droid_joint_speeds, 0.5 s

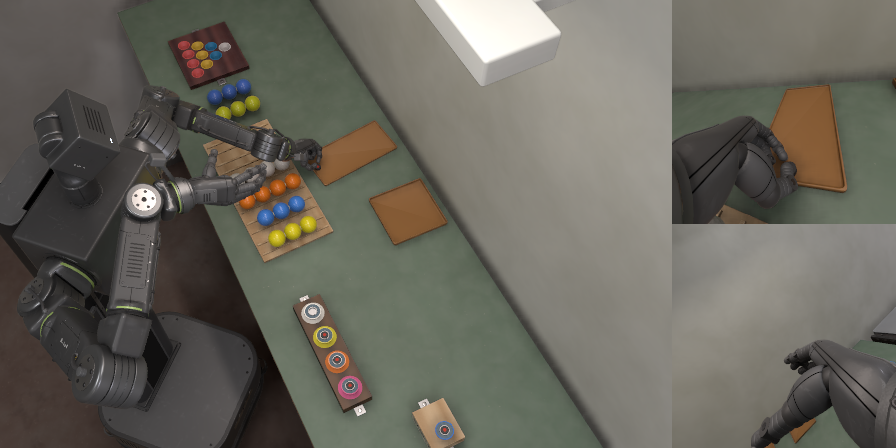R joints 118 29 -69 129 -117 62 -26, 346 113 585, 2 96 -28, 100 -3 -4, 81, tips 13 -10 103, 18 89 104, 3 90 105, -11 90 102, -24 88 86. L joints -45 41 25 116 5 -59 109, 313 528 20, 44 -4 -90, -9 -100 0, 0, tips 15 -31 90, 16 -48 92, 5 -37 63, -8 -34 55, -18 -33 50. Torso joints 819. Base. Camera 844 -605 1729, -21 48 -85, 94 34 -3

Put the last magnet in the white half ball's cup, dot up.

[0.01, 0.00, 0.00, -0.01, 0.01, 0.00, -0.01, 0.00, 0.000, 0.000, 0.000, 0.000, 0.000, 0.000, 0.000, 0.000, 0.000, 0.000, 0.000, 0.000, 0.000, 0.000, 0.000, 0.07, 0.06, -0.07, -0.08, 0.02, -0.01, 0.02, 1.00, 0.000, 0.000, 0.000, 0.000, 0.000, 0.000, 0.000, 0.000, 0.000, 0.000, 0.000, 0.000, 0.000, 0.000, 0.000, -0.003, 0.000, 0.000, 0.000]
